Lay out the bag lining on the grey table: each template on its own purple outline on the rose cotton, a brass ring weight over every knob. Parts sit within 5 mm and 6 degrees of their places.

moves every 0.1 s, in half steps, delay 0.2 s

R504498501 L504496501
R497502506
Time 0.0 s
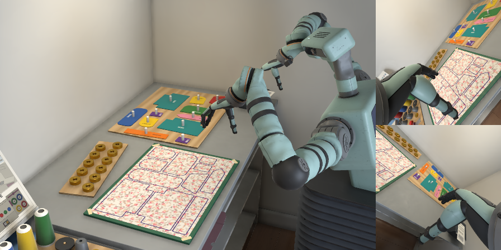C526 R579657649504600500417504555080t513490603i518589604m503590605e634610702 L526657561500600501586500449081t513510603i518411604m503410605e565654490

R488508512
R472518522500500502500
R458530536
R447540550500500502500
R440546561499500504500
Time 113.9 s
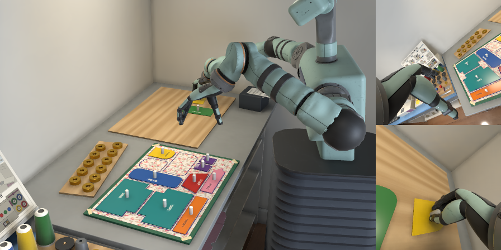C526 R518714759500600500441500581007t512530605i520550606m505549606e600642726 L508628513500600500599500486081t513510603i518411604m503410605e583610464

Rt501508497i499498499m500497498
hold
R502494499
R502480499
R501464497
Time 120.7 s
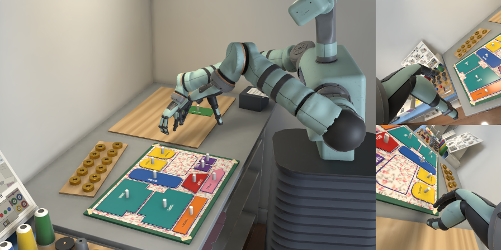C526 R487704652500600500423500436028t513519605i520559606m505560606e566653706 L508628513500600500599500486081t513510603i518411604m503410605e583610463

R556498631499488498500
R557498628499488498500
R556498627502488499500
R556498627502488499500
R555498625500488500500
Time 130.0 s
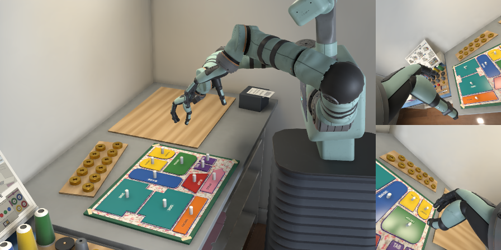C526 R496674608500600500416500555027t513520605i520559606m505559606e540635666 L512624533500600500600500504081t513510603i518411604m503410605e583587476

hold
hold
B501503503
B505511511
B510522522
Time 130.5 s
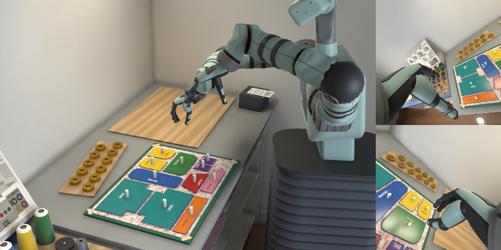C526 R496674608500600500416500555027t513520605i520559606m505559606e540635666 L513623533500600500600500504081t513510603i518411604m503410605e583587476

B515533533
B519543543
B521550550
B523556555
B524558558
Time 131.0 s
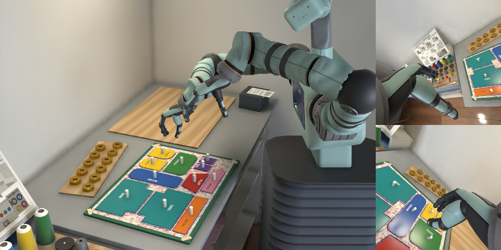C526 R486674578500600500411500545027t513520605i520559606m505559606e525635644 L511623505501600500599499516081t513510603i518411604m503410605e586587459

B524559558
B523557556
B521553552
B519546546
B516538539
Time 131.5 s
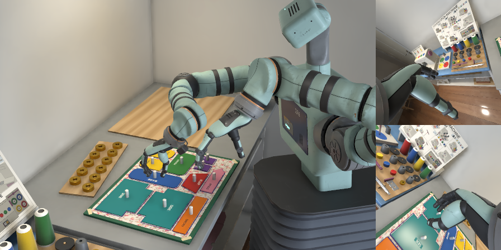C526 R476674517500600500403500524027t513520605i520559606m505559606e500635592 L517623451500600501593499536081t513510603i518411604m503410605e600587424

L503492512 B512528529
B508517517
B503506507
hold
hold
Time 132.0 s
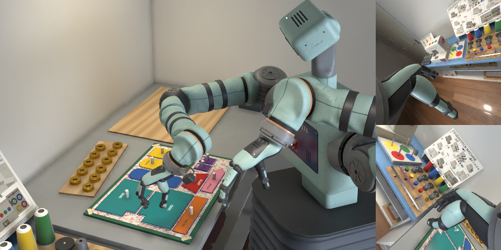C526 R477674486500600500401500513027t513520605i520559606m505559606e491635558 L525623425500600501588499547081t513510603i518411604m503410605e613586405

hold
hold
hold
hold
hold
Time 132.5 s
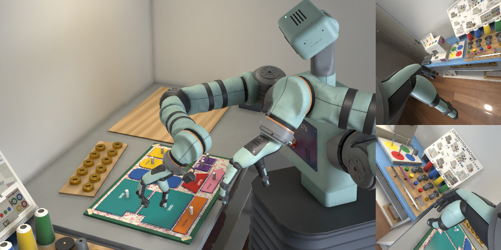C526 R477674487500600500401500513027t513520605i520559606m505559606e491635558 L525623426500600500588500547081t513510603i518411604m503410605e613587405

hold
hold
R498498508t500498500i500502500m500502500
R493500516t500493500i500507500m500508500
R482504539500498500500t500488500i500512500m500512500
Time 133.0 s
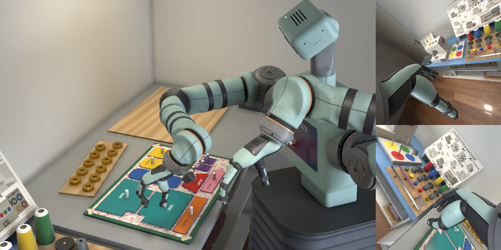C526 R477674487500600500401500513027t513519605i520559606m505559606e491635558 L525623426500600500588500547081t513510603i518411604m503410605e613587405

R469508565500496500500
R455512588500494500500e497538588
R448518602500494500500e506546602
R444522608500494500500
R444526608500494500500
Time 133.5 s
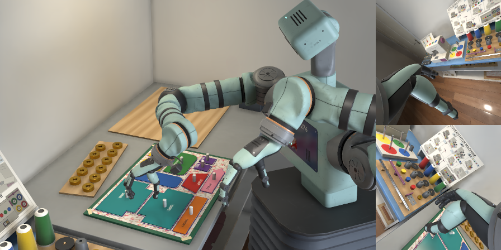C526 R468677502500600500400500510050t512508605i520571606m505571606e490640572 L525623426500600500588500547081t513510603i518411604m503410605e613587405

R444530608500492500500
R444532608500492500500
R442536608500494502500
R444538606500494502500
R444540606502494500500
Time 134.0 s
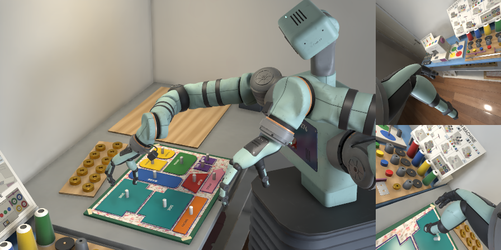C526 R451685531501600499400501503051t513507605i520571606m505571606e495648600 L525623426500600500588500547081t513510603i518411604m503410605e613587405

R444540608500494500500
R444542606500492502500
R444544606500492502500
R444544606500494502500
R446544602500494500500
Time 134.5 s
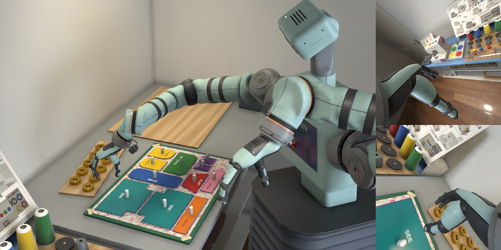C526 R434698560500600500400500497051t513507605i520571606m505571606e504650618 L524623426500600500588500547081t513510603i518411604m503410605e613587405

R455538588500494500500
R465532569500496502500
R478520541500498502500
R491508518
R498500506
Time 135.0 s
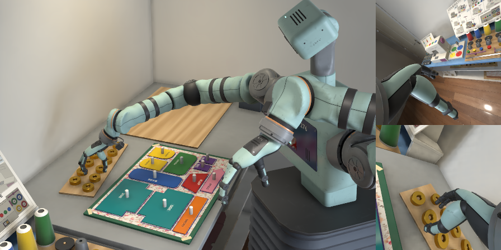C526 R420709583500600500400500492051t513507605i520571606m505571606e508652622 L524623426500600500588500547081t513510603i518411604m503410605e613587405

R502498500
hold
hold
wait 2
R502496498
R504496496
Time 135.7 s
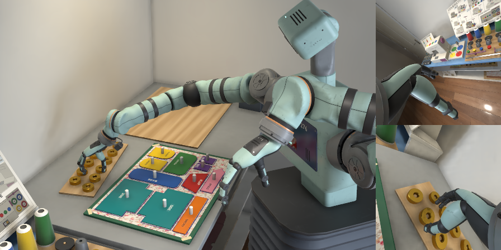C526 R419710585500600500400500492051t513507605i520571606m505571606e507653621 L524623426500600500588500547081t513510603i518411604m503410605e613587405

hold
hold
R502510502m500499500
R502524502t500504500i500496500m500495500
R502528500
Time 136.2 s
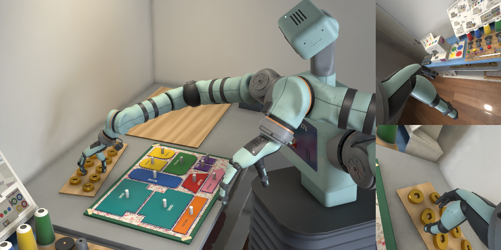C526 R420710584500600500400500492051t513507605i520571606m505571606e507653621 L524623426500600500588500547081t513510603i518411604m503410605e613587405

R502524500m500494500
R502512500t500504500i500495500m500494500
Rt500504500m500494500
Rt500504500i500495500m500494500
Rt500504500i500494500m500494500
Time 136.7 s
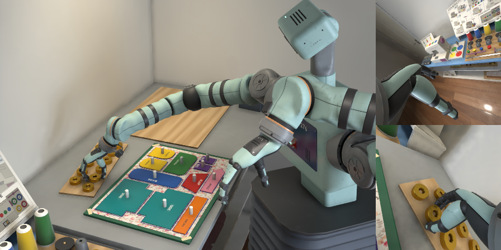C526 R420716584500600500400500492040t513512605i520566606m505564606e508656620 L524623426500600500588500547081t513510603i518411604m503410605e613587405

Rt500499500i500494500m500499500
Rt500501499i500498499m500498499
R502496500t500507499i500498499m500497499
R502482500t501512498i499497499m500495498
R504466500t501514498i499495499m500494498
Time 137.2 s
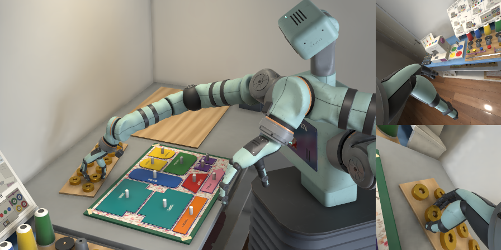C526 R420716584500600500400500492036t513512605i520561606m505561606e508656620 L524623426500600500588500547081t513510603i518411604m503410605e613587405

R508450496500496500500t501512498i499494499
R518442489500492500500
R543452474500480500500
R568470455500468500500
R592484438500456500500e527476537
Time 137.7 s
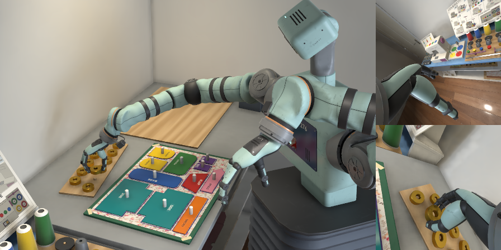C526 R422706582500600500401500487034t513514604i520561605m505560605e508652623 L524623426500600500588500547081t513510603i518411604m503410605e613587405

R607492428500448498500
R615496425500444498500
R617498423498442498500
R617498421498444498500
R617498421500444498500
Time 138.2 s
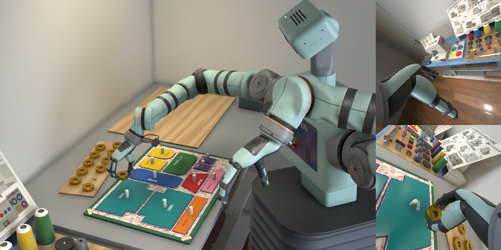C526 R449703566499600501416500445034t513514604i520561605m505560605e516646633 L524623426500600500588500547081t513510603i518411604m503410605e613587405

R617498421500442498500
R619496421498442498500
R617498423498444498500
R613498426500446498500
R600502434500452498500
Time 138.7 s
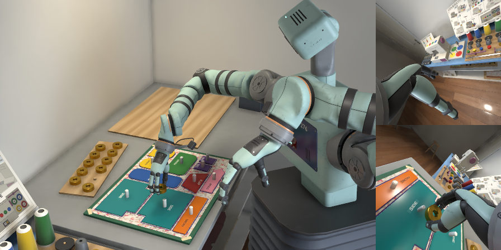C526 R481704546499600501456500410034t513514604i520561605m505560605e518646635 L524623426500600500588500547081t513510603i518411604m503410605e613587405

R578506447498460498500
R551508466498474498500
R525508485500488498500
R512502496
hold
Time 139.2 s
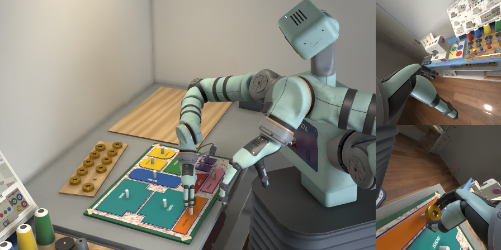C526 R502706533500600500489500401034t513514604i520561605m505560605e514654628 L524623426500600500588500547081t513510603i518411604m503410605e612587405

hold
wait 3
R500498500
hold
hold
hold
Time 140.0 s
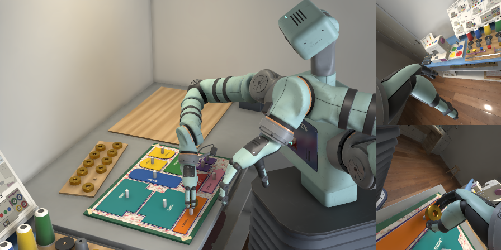C526 R503706533500600501490501401034t513514604i520561605m505560605e513654628 L524623426500600500588500547081t513510603i518411604m503410605e613587405

R502504500498500502500
R500512500
R500522502
R500528502
R500528500
R502526500
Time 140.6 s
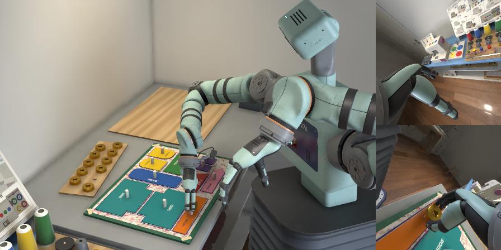C526 R502709533500600500490500401034t513514604i520561605m505560605e514657628 L525623426500600500588500547081t513510603i518411604m503410605e613587405

R502514502
R502502502
hold
R502498500
R502500500t500509499i500495499m500496499
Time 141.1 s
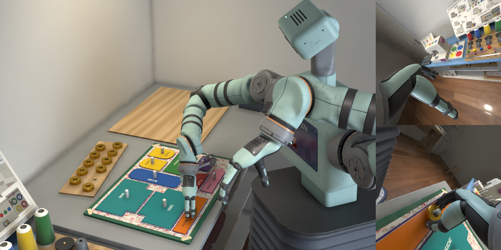C526 R502715533500600500490500401033t513514604i520561605m505560605e516660627 L525623426500600500588500547081t513510603i518411604m503410605e613587405

Rt500503500i500498500m500499500
Rt500499500i500501500m500501500
R502502500t500499500i500502500m500501500
Rt500498500i500502500m500502500
Rt500498500i500503500m500503500
R502500502t500494500i500508500m500508500
R502486502t500491500i500511500m500512500
R500470502t500491500i499511500m501512500
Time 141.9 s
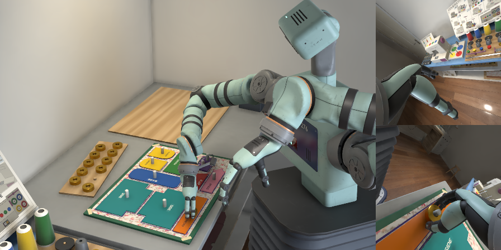C526 R502715532500600500490500401037t513512604i520563605m505562605e516660627 L525623426500600500588500547081t513510603i518411604m503410605e612587405

R494456504500502500500t500497500i500504500m501505500
R484450509502508500500t500502500i500499500m500499500
R461458520500522500500
R433474533500536500500m500498500
R408486546500548500500
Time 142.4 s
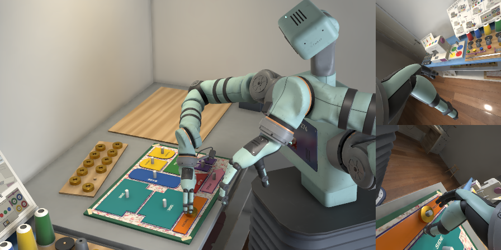C526 R499706534500600500485500401055t512505604i520573605m505573605e514653629 L525623426500600500588500547081t513510603i518411604m503410605e613587405

R392494552500556500500
R386498556500560500500
R382498557500562502500
R382498557500564502500
R382498557500562502500
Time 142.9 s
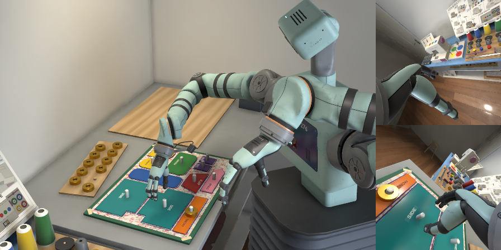C526 R475704544501600500445501417052t513507604i520572605m505572605e515649631 L524623426500600500588500547081t513510603i518411604m503410605e613587405

R382496557502562502500
R384498557502562502500
R384500555502562502500
R388502554502560502500
R404512548502552504500
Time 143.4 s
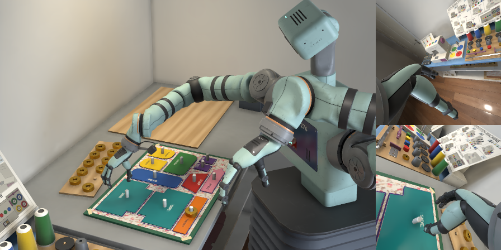C526 R441704559501600500408501461052t513507604i520572605m505572605e510651625 L524623426500600500588500547081t513510603i518411604m503410605e613587405

R425522537502542504500
R453524522502528502500
R478520511502514502500
R494510504
hold
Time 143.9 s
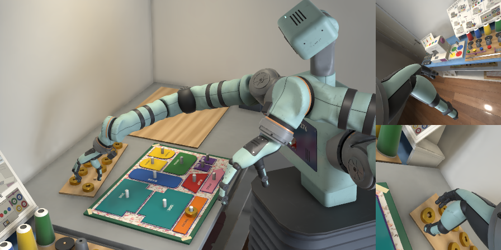C526 R418708569501600500400501504052t513507604i520572605m505572605e502655611 L524623426500600500588500547081t513510603i518411604m503410605e613587405

hold
hold
R502510498498500500500t500503500i500498500m500497500
R500522498t500505500i500495500m500495500
R502526500t500505500m500495500
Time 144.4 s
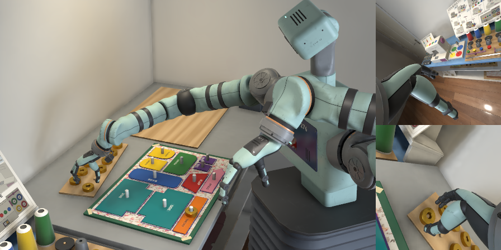C526 R416710570500600501400500505052t513507604i520572605m505572605e502656610 L525623426500600500588500547081t513510603i518411604m503410605e613587405

R502522500t500505500i500495500m500495500
R502512502t500504500i500495500m500495500
Rt500504500i500495500m500495500
Rt500501500i500495500m500495500
Rt500499500i500494500m500495500
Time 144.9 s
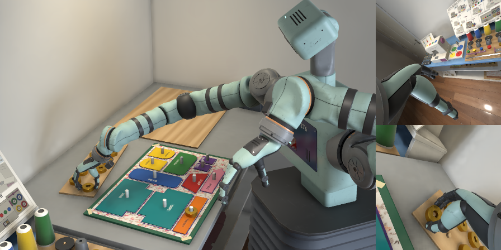C526 R416716569500600500400500505038t513513604i520564605m505564605e502659608 L524623426500600500588500547081t513510603i518411604m503410605e613587405

Rt500502500i500499500m500499500
Rt501508499i500499499m500499499
R502494500t501513498i499498499m500498499
R502482500i499496499m500496499
R504466500t500511498i499494499m500494498
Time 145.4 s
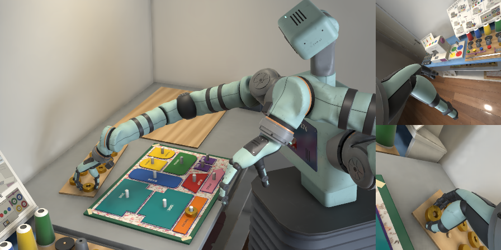C526 R416716569500600500400500505035t513513605i520561605m505561605e502659608 L524623426500600500588500547081t513510603i518411604m503410605e613587405

R510450496
R522442491
R547452480500504500500
R577470465500506500500
R604484452500508500500
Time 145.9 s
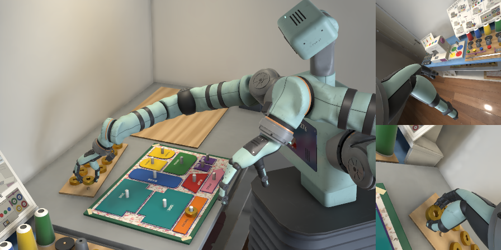C526 R418707569500600500400500505034t513515604i520562605m506562605e502656612 L524623426500600500588500547081t513510603i518411604m503410605e613587405

R622492445500508500500
R630496441500508498500
R632498439500508498500
R630498441500510498500e500520488
R628500441500510498500
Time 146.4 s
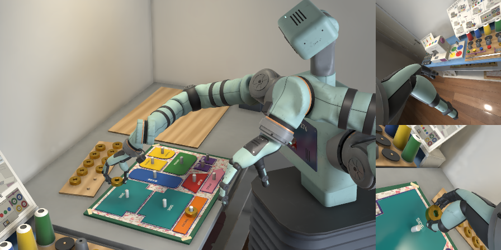C526 R447703557499600500401499512034t513515604i520562605m506562605e508657619 L525623426500600500588500547081t513510603i518411604m503410605e613587405

R610504448500508498500
R588508459500506498500
R557508474
R530506487
R514504495
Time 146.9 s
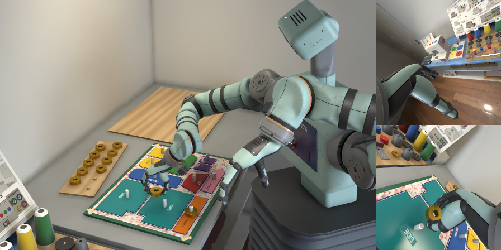C526 R477705544499600500402499520034t513515604i520562605m506562605e508664614 L524623426500600500588500547081t513510603i518411604m503410605e612587405

hold
hold
hold
R502504504
R504512506
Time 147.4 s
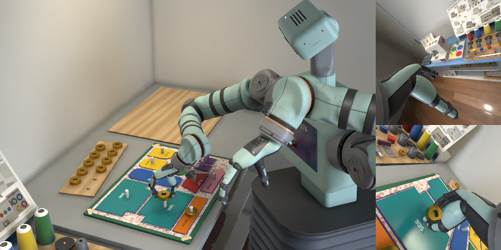C526 R481706542500600500402500520034t513515604i520562605m506562605e508666612 L524623426500600500588500547081t513510603i518411604m503410605e613587405

R504522504
R502528502
R502528500
R502526500500500500500
R502514500
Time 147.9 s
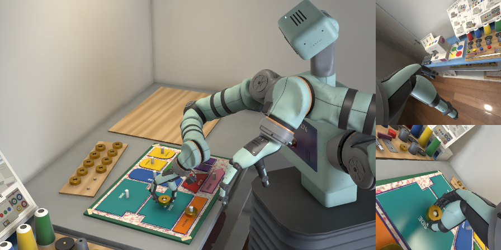C526 R482712543500600500402500521034t513515604i520562605m506562605e510669613 L525623426500600500588500547081t513510603i518411604m503410605e613587405

R502502502
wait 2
R502498500t501508499i500496499m500496499
R502500500t500503500i500499500m500499500
Rt500499500i500501500m500501500
Rt500499500i500501500m500501500
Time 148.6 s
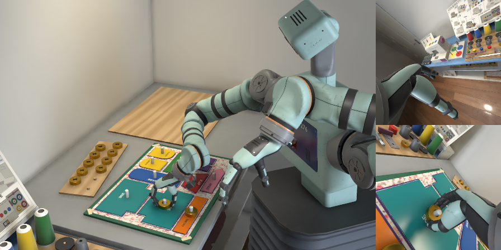C526 R482715543500600500402500521034t513515604i520562605m506562605e511670613 L525623426500600500588500547081t513510603i518411604m503410605e613587405

Rt500498500i500502500m500502500
R500498502t500498500i500503500m500503500
R500486502t500494500i500507500m500507500
R500470502t500492500i499510500m500509500
R496454504t500495500i500506500m500506500
R488448508
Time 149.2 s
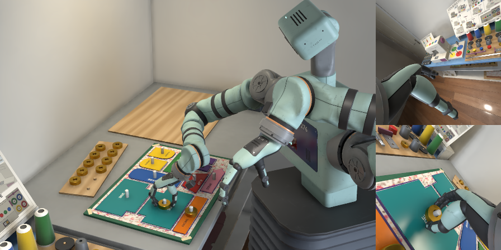C526 R481714543500600500402500521042t512512604i520566605m506566605e511670613 L524623426500600500588500547081t513510603i518411604m503410605e612587405

R465458519
R439474532500498500500
R416486545
R400494554500496500500
R394496558e499470518
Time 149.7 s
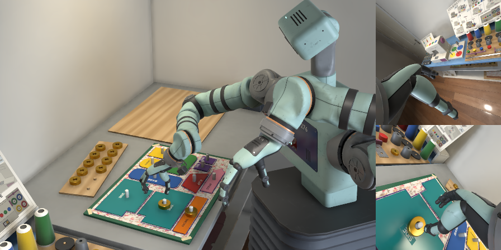C526 R471704548500600500402500520052t512507604i520572605m506572605e508661618 L525623426500600500588500547081t513510603i518411604m503410605e613587405

R394496558500496502500e496474510
R394496556e492482500
R394498558500496502500
R392498558
R394498558500498502500
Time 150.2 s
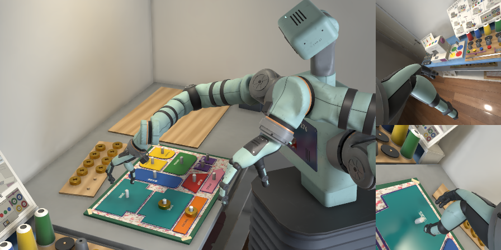C526 R444704560501600500401501517052t512507604i520572605m506572605e507656620 L524623426500600500588500547081t513510603i518411604m503410605e613587405

R396498556500496502500
R398502554
R412512547500498504500
R431522537
R459522524502498502500
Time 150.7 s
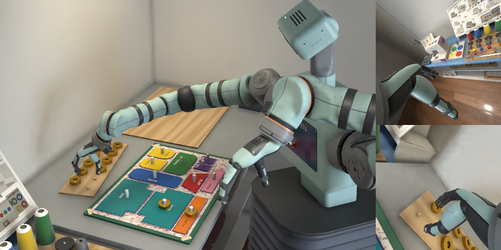C526 R414704575502600500401502514053t512507604i520572605m506572605e501654610 L524623426500600500588500547081t513510603i518411604m503410605e613587405

R482518511
R496510502
R502502500
hold
hold
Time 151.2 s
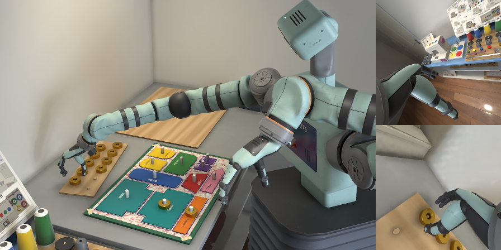C526 R403710580501600500401501513053t512507604i520572605m506572605e497654600 L524623426500600500588500547081t513510603i518411604m503410605e613587405

R502510500t500504500i500497500m500497500
R504524500498500502500t500506500i500495500m500495500
R504526500i500495500
R504522500t500505500i500495500m500495500
R504512500t500504500i500495500m500495500
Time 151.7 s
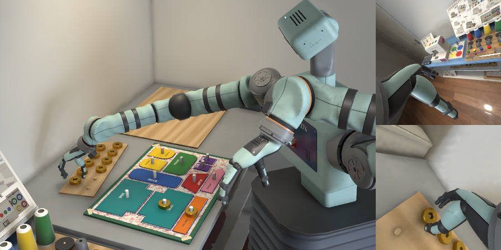C526 R403713580500600500401500513047t512509604i520569605m506570605e497656599 L524623426500600500588500547081t513510603i518411604m503410605e613587405

Rt500504500i500495500m500495500
Rt500504500i500495500m500495500
Rt500499500i499500500m500495500
Rt500502500i500499500m500499500
Rt501507499i500497499m500499499
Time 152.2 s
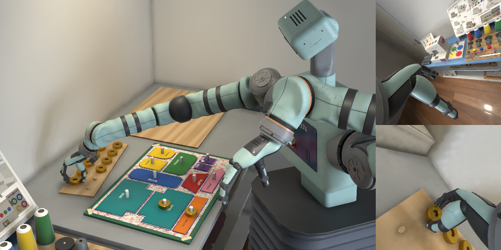C526 R403716580500600500401500513036t512514604i520563605m506563605e497657598 L525623426500600500588500547081t513510603i518411604m503410605e613587405

R502494500t501509499m500499499
R502482500502500500500t501507499
R504466500t500507499i499497500m500497499
R510450498
R522442491t500508499i499495499m500496499
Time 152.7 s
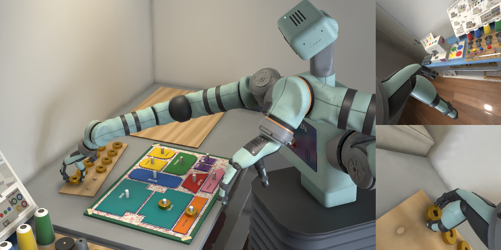C526 R403714580500600500401500513035t513515604i520563605m506562605e497657598 L524623426500600500588500547081t513510603i518411604m503410605e613587405

R545452476500498500500t501509499i499494499m500495499
R573468461500496498500t501510498e526492557
R598482448500496498500t501511498
R614492438498494498500
R621498433498494498500
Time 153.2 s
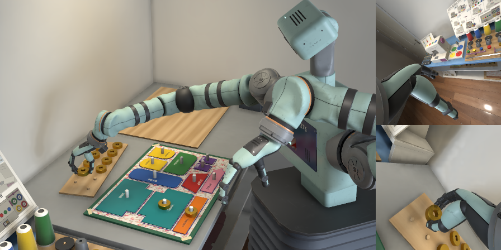C526 R415704574500600501401499511034t513515604i520562605m506562605e501654610 L524623426500600500588500547081t513510603i518411604m503410605e613587405

R620500435500494498500
R604504444
R582508455498496498500
R553508472
R527506485
